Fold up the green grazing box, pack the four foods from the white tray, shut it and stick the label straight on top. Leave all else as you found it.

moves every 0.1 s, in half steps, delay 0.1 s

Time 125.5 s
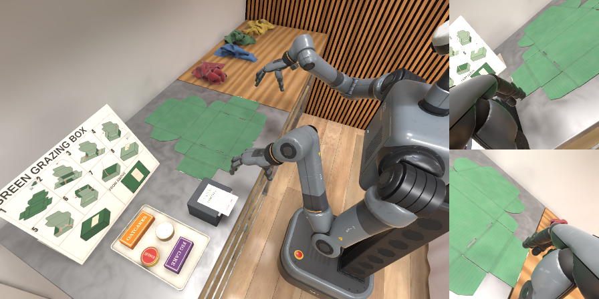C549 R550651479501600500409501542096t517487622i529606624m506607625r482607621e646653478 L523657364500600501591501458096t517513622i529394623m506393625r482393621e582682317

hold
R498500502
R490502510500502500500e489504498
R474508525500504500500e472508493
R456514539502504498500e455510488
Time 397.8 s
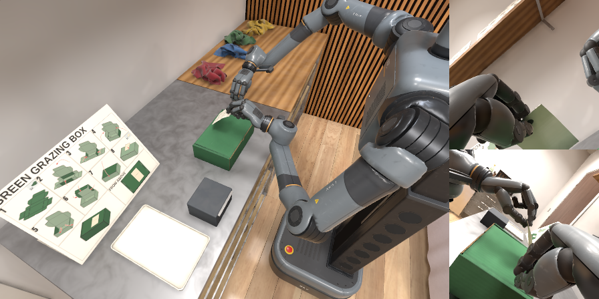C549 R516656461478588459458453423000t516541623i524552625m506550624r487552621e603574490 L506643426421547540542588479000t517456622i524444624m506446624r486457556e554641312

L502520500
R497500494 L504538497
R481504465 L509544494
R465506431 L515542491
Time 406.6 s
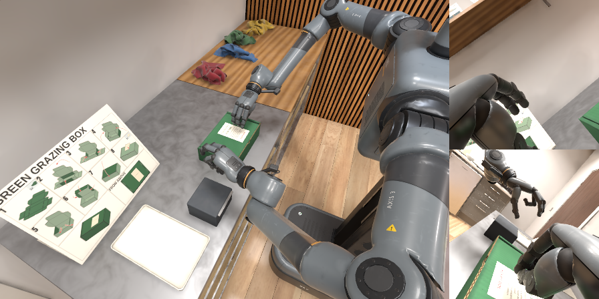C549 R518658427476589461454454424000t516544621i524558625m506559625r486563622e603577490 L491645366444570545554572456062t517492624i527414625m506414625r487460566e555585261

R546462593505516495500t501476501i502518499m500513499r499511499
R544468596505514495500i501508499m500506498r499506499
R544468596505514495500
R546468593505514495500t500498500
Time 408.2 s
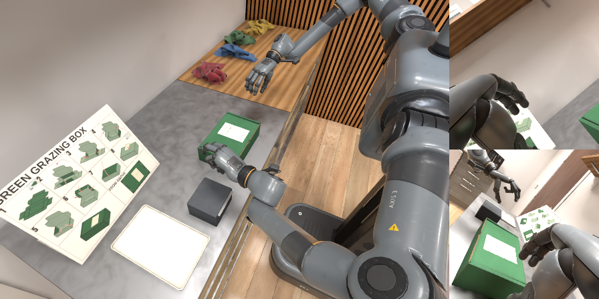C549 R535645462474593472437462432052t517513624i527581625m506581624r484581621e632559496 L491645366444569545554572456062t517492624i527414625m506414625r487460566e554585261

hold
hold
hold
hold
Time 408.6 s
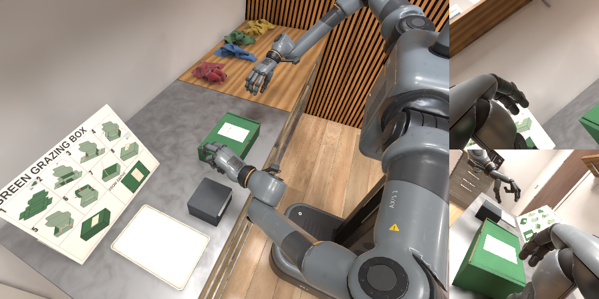C549 R535645462474593472437462432052t517513624i527581625m506581624r484581621e632559496 L491645366444569545554572456062t517492624i527414625m506414625r487460566e554585261

hold
hold
hold
hold
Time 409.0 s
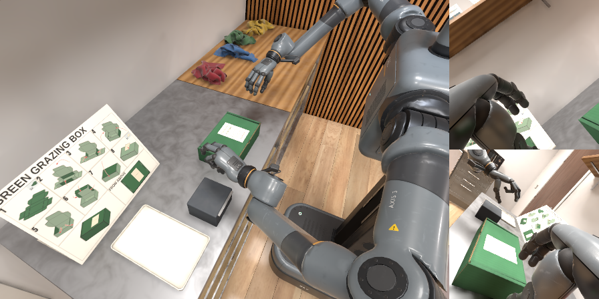C549 R535645462474593472437462432052t517513624i527581625m506581624r484581621e632559496 L491645366444569545554572456062t517492624i527414625m506414625r487460566e554585261

done
